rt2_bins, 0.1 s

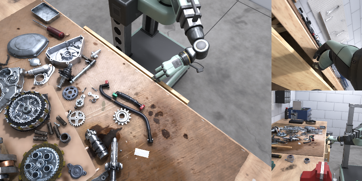R 319 -469 771, -47 -45 -76, 0 -86 51, 12, tips 15 34 124, 24 60 125, 6 61 125, -10 40 63. Camera 541 -900 1535, -29 37 -88, 75 66 3

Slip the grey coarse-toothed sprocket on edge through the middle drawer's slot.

0 128 128 128 128 128 128 223 128 128 128 128 128 128 128 128 128 128 128 129
